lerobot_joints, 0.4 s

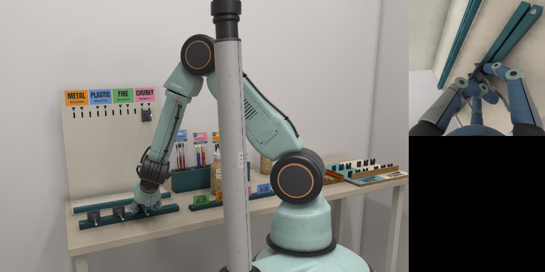R joints -41 30 125 -115 37 -27, 462 252 945, 71 -4 -71, -70 5 -71, 34, tips 0 28 102, 20 11 146, -20 12 146. Torso joints 302. Base. Camera -608 554 1410, 87 -44 -20, -46 -89 -1
{"j1.pos": -41.0, "j2.pos": 30.5, "j3.pos": 125.3, "j4.pos": -115.4, "j5.pos": 36.5, "j6.pos": -27.4, "grip.pos": 24, "thumb_x.pos": 0.0, "thumb_y.pos": 28.4, "thumb_z.pos": 102.4, "index_x.pos": 20.3, "index_y.pos": 11.2, "index_z.pos": 146.3, "middle_x.pos": -20.3, "middle_y.pos": 11.6, "middle_z.pos": 146.3, "t1.pos": 301.7, "forward.pos": 0.0, "left.pos": 0.0, "turn_left.pos": 0.0}

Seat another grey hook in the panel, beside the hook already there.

{"j1.pos": -40.9, "j2.pos": 30.5, "j3.pos": 125.4, "j4.pos": -115.6, "j5.pos": 36.6, "j6.pos": -27.3, "grip.pos": 18, "thumb_x.pos": 0.0, "thumb_y.pos": 28.2, "thumb_z.pos": 101.7, "index_x.pos": 11.3, "index_y.pos": 7.2, "index_z.pos": 146.4, "middle_x.pos": -12.3, "middle_y.pos": 6.6, "middle_z.pos": 146.2, "t1.pos": 301.7, "forward.pos": 0.0, "left.pos": 0.1, "turn_left.pos": 0.0}
